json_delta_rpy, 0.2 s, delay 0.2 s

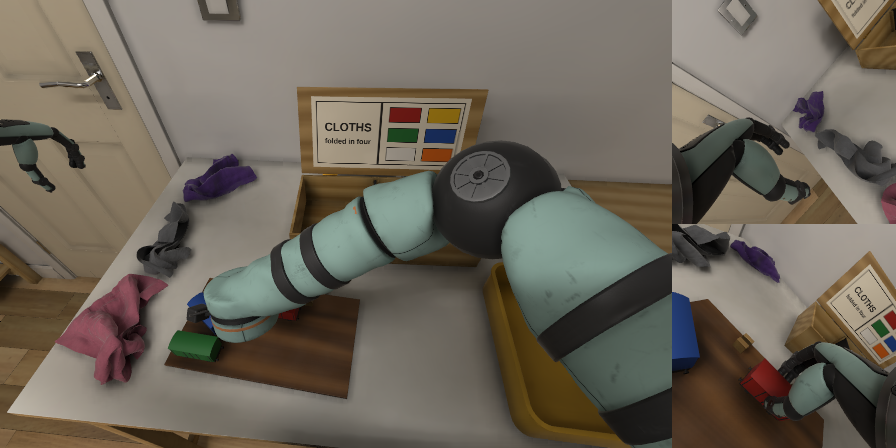R 432 147 53, 0 0 -100, 100 -7 0, 28, tips 13 20 104, 18 60 105, 3 60 105. L 540 509 242, -1 0 -100, -100 7 0, 50, tips 13 -8 105, 18 -70 106, 4 -70 105. Base. Head 5 38. Camera 158 11 564, 68 7 -73, 9 -100 -1

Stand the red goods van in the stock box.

{"right": {"position": {"x": 0.3, "y": -0.8, "z": 28.9}, "grip": 0.16}}
